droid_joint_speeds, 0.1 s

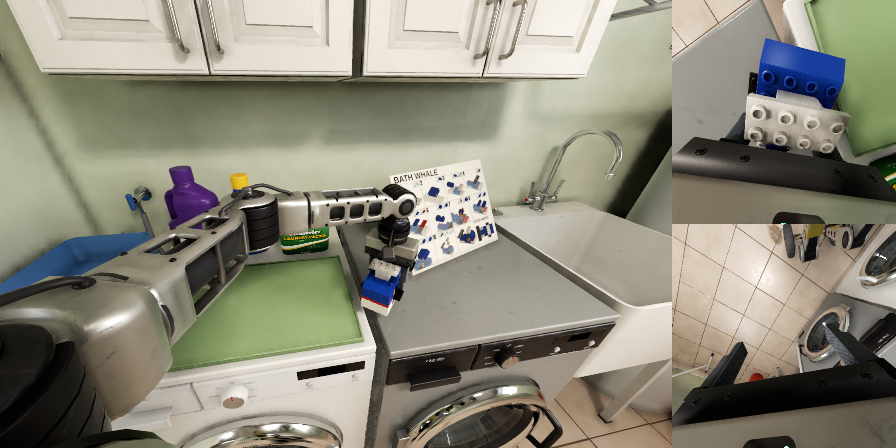R joints -10 107 31 135 -64 92 -129, 279 -292 1087, 0 0 -100, 0 100 0, 110. L joints 83 32 -88 65 85 -86 38, 564 225 925, 0 0 -100, -9 100 0, 63. Torso joints 433. Base. Head 36 29. Camera 114 54 1334, 71 52 -48, 59 -81 0

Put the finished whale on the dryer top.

[0.00, 0.00, 0.00, 0.00, 0.00, 0.00, 0.00, 0.00, 0.00, -0.20, 0.01, -0.11, -0.02, -0.02, -0.60, 0.52, 0.000, 0.000, 0.000, 0.00, 0.00, 0.00]
